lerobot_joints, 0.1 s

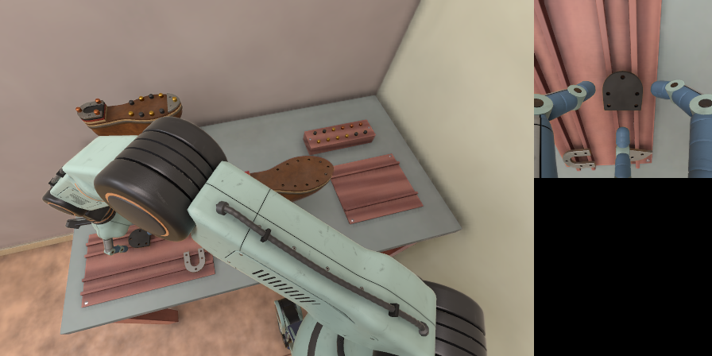R joints -53 55 72 -9 48 93, 347 499 53, 0 0 -100, 82 -57 0, 70, tips 0 -43 146, 38 22 147, -38 21 147. Torso joints 270. Base. Head -14 60. Camera 38 194 747, 49 -12 -86, -24 -97 0
{"j1.pos": -52.8, "j2.pos": 55.4, "j3.pos": 72.4, "j4.pos": -8.8, "j5.pos": 47.5, "j6.pos": 93.2, "grip.pos": 50, "thumb_x.pos": 0.0, "thumb_y.pos": -43.1, "thumb_z.pos": 146.3, "index_x.pos": 37.5, "index_y.pos": 21.7, "index_z.pos": 146.6, "middle_x.pos": -37.5, "middle_y.pos": 21.5, "middle_z.pos": 146.6, "t1.pos": 269.8, "forward.pos": 0.0, "left.pos": 0.0, "turn_left.pos": 0.0, "pan.pos": -14.1, "tilt.pos": 59.8}

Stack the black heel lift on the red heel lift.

{"j1.pos": -52.6, "j2.pos": 56.6, "j3.pos": 72.3, "j4.pos": -8.9, "j5.pos": 46.3, "j6.pos": 93.2, "grip.pos": 50, "thumb_x.pos": 0.0, "thumb_y.pos": -43.3, "thumb_z.pos": 146.3, "index_x.pos": 38.1, "index_y.pos": 21.6, "index_z.pos": 146.6, "middle_x.pos": -38.2, "middle_y.pos": 21.7, "middle_z.pos": 146.6, "t1.pos": 269.8, "forward.pos": -0.1, "left.pos": 0.1, "turn_left.pos": 0.0, "pan.pos": -14.1, "tilt.pos": 59.8}
